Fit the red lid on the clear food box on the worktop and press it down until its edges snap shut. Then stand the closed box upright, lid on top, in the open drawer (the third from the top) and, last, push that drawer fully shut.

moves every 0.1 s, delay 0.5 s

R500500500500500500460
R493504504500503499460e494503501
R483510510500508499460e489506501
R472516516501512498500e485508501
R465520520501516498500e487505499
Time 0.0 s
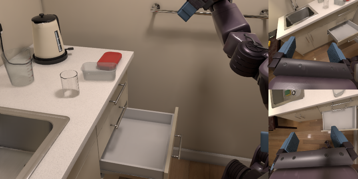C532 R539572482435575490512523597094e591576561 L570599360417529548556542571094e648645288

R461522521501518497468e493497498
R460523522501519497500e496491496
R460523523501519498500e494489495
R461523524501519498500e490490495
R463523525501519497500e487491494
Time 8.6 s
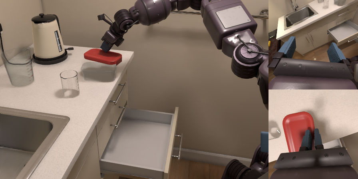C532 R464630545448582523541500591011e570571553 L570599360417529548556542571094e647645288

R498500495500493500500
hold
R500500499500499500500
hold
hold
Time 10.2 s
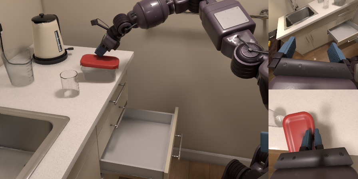C532 R457634538436577505504498600011e568574554 L570599360417529548556542571094e647645288

R498501500
R497501500
R496500500
R495500500501500500500
R496501499503500498500
R497502498506501495500
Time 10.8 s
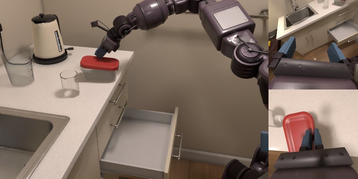C532 R457635539436577505504498600011e567574554 L570599360417529548556542571094e647645288

R498500498509501494500
R498499499512500495500
R499498500510500497500
R500499503506500499500
R500499505503500500500
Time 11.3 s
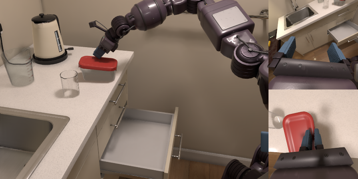C532 R455636538438578507504494600011e564575552 L570599360417529548556542571094e647645288

R500500506
R500502505498500500500
R501504503495500500500
R501505503494500500500
R500505502494500500500
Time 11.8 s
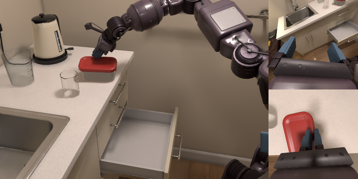C532 R454635539443580520504479598011e561574551 L570599360417529548556542571094e647645288

R500505502494500500500
R500505502494500500500
R500504502494500501500
R500505502494500501500
R500504502495500500500
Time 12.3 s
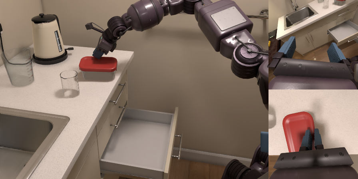C532 R454637541443581515504485599011e562575551 L570599360417529548556542571094e647645288

R500503501497500500500
R500503500
hold
hold
hold
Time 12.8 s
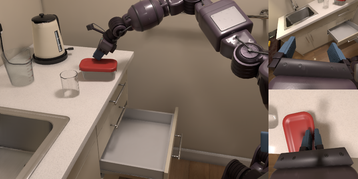C532 R454639542442581507504495600011e563575552 L570599360417529548556542571094e647645288

R500499500
R500499500500500500540
R500498500500500500540
R500498500500500500540
R500499500500500500540
R500500500500500500540
R500500500500500500528
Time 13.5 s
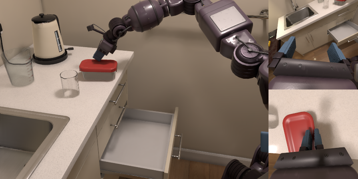C532 R454640542443582505504497600011e563576552 L570599360417529548556542571094e647645288

hold
hold
hold
R500504500
R500507500
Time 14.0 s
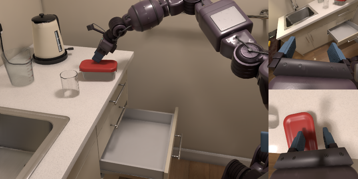C532 R454640542443582505504497600067e563575552 L570599360417529548556542571094e647645288

R500508500
R500510500
R499513500
R499514500
R499514500
hold
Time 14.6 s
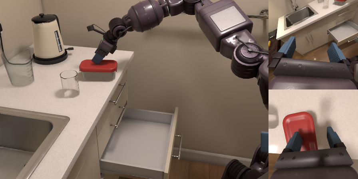C532 R454640542442581504504498600074e563575552 L570599360417529548556542571094e647645288

hold
hold
R499508500
R499504500e499503501
R499501500
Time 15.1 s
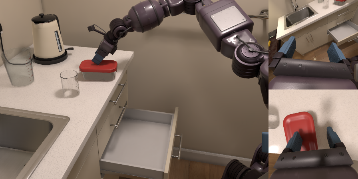C532 R454641542441581503505500600073e562576552 L570599360417529548556542571094e648645288

R499500500503500499460
R499500500502500500460
R500500500501500500460
hold
R500501500501500500460
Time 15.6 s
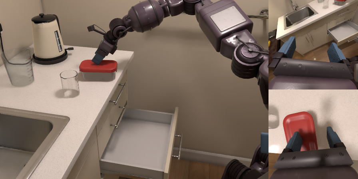C532 R454641542442582503505499600073e563576552 L570599360417529548556541571094e647645288

R500501500500500500460
R500501500500500500460
R500501501500500500472
hold
hold
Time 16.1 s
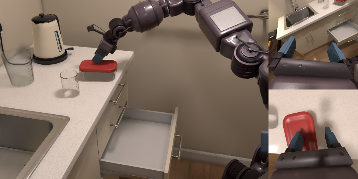C532 R454641542443582505504497600049e563576552 L570598360417529548556542571094e647645288

hold
hold
hold
hold
R499501500
hold
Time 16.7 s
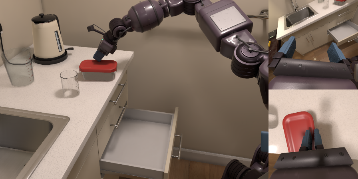C532 R454641542442582505504497600011e563576552 L570599360417529548556542571094e648645288

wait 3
Re498495497
hold
Re497492495
hold
Re497491494
hold
Re497492494
Re496491493
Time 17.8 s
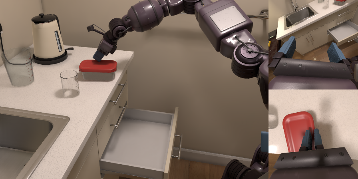C532 R454641542442582505504497600011e562574551 L570599360417529548556542571094e648645288

R499501499
R501491498e502493497
R503477497500499500500
R514472488500493500500
R528480476500487500500
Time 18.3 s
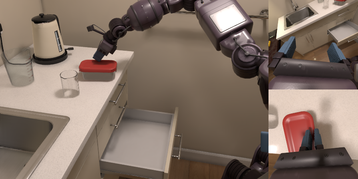C532 R454641542442582505504497600011e561569548 L570599360417529548556542571094e647645288

R536491468500483500500
R538498465500482500500
R539501464500482500500
R540502465499482500500e528499508
R540506466499482500500e527503510
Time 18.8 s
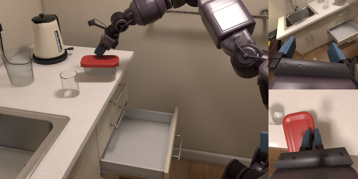C532 R460632537442582500495497600011e568564548 L570598360417529548556542571094e647645288

R540513468500482500500e523505508
R538523472500483499500e517505506
R536532477500484499500e510507506
R530539485499488500500e502507505
R525544492499491500500e493507503
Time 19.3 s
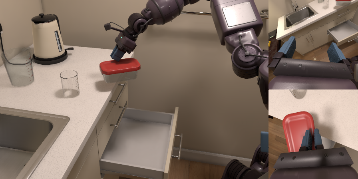C532 R481632519445581481463497593011e583560551 L570598360417529548556542571094e648645288

R518549498500494499500e484507501
R513551503500496499500e476507499
R510550506500498500500e471507497
R508547508500499500500
R507548508
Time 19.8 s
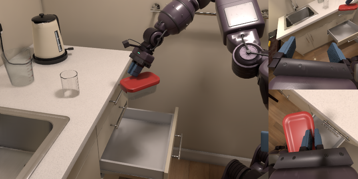C532 R499650509452581467441497581011e586563554 L570598360417529548556542571094e648645288

R505550508501499500500
R503551510501499500500
R500551511
R497550512
R493550513
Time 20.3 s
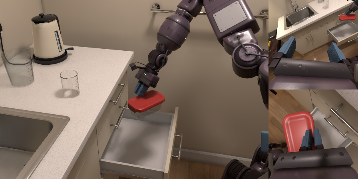C532 R504676511454581465437498578011e570567551 L570599360417529548556542571094e648645288

R489549513
R487548514
R487549513
R489550510
R493550507
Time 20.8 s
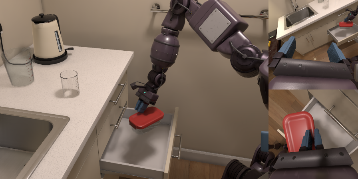C532 R504703517454581465436497577011e549583547 L570599360417529548556542571094e648645288

R497549503e482546484
R499544501
R499534500
R501521501
R500508500
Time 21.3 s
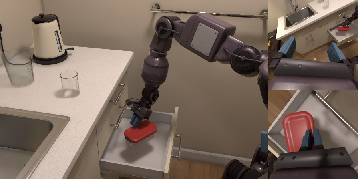C532 R498728522454582464436497576011e537602542 L570599360417529548556542571094e648645288

hold
hold
hold
hold
hold
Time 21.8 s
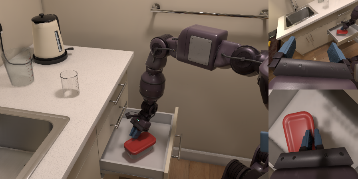C532 R498746523454582465436497576011e531622535 L570599360417529548556542571094e648645288

R500499500
hold
R500499500
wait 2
R500501500
R500503500
R501504500
R501505500
R500505500
R499505500
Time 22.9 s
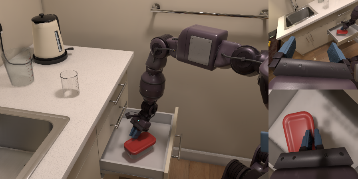C532 R498746523454582465436497577011e531622535 L570599360417529548556542571094e648645288

R499504500
R500505500
R500500500
hold
hold
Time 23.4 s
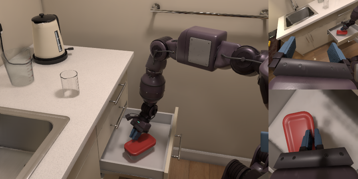C532 R498748523454582465436497577011e531624535 L570599360417529548556542571094e648645288

R500500499
hold
hold
R500500499500500500515
hold
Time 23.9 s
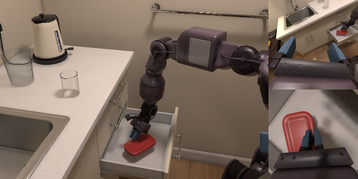C532 R498749523454582465436497577011e531625535 L570599360417529548556542571094e648645288

hold
hold
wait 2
R501484500
R503467500500500500474
R507454499500502501500
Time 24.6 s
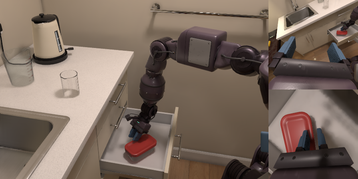C532 R498749523455582465436497577026e531625535 L570599360417529548556542571094e648645288

R516454498499505501500
R528469497499510502500
R539486496498515504500
R545497496498518504500
R546500498499519504500
R546500497499518504500e498513499
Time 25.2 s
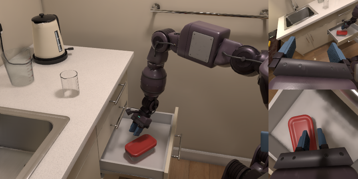C532 R500734523453581466438497578023e535608541 L570599360417529548556542571094e648645288

R546500496499518505500
R546501496498519505500
R547501497498519504500
R546500497499518504500
R546501497499518505500
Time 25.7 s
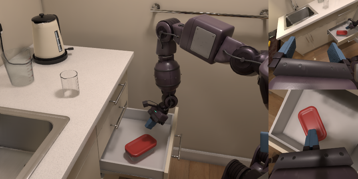C532 R521728521439577480464496593000e537608543 L570599360417529548556542571094e648645288

R545506497498518505500e504545495
R542513497499518504500
R527529498499513503500
R512542501500508502500
R501541501
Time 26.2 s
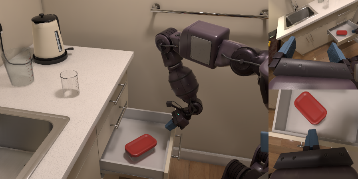C532 R546728520430571500497497600000e538624542 L570599360417529548556542571094e648645288

R497531501500501500500
R497517500
hold
hold
hold
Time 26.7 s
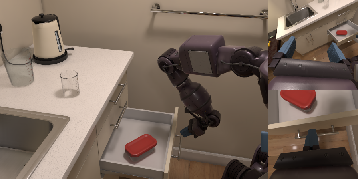C532 R561741519427567516521500598000e543648538 L570599360417529548556542571094e648645288

R490500503
R480500505e492489498
R475499505e490487498
R476499505500500501500e492488499
R469500508501500504500
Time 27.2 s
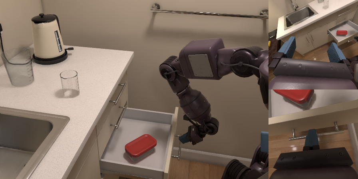C532 R560747519427567516521500598000e543650537 L570599360417529548556542571094e648645288

R460499510501500506500
R456499510502500508500
R455498510502500508500
R455498511502500508500
R455498511502500509500
